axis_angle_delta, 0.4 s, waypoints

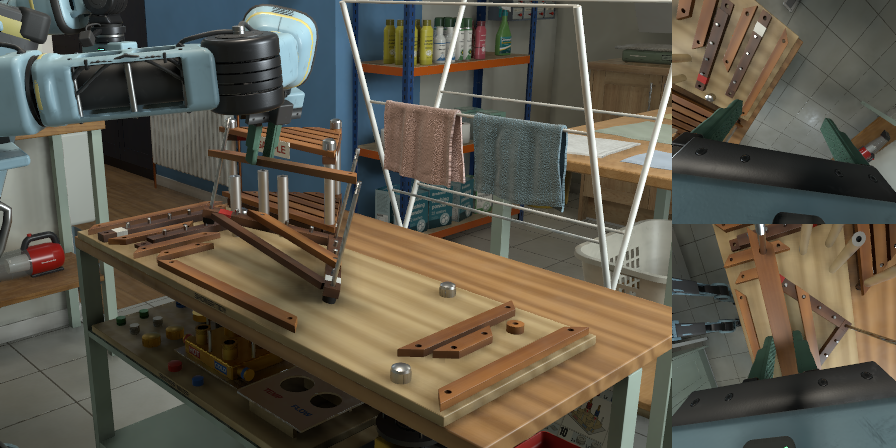R 517 -94 225, -6 29 -96, 99 17 -1, 25. L 409 368 274, 0 1 -100, -50 87 0, 110. Base. Camera -92 -1309 510, 51 81 -29, 85 -53 0

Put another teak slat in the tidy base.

right position: 0.0 0.0 0.9; rotation: 1.00 -0.05 -0.02 1.9; gripper: 0.0
left position: -0.1 0.0 0.0
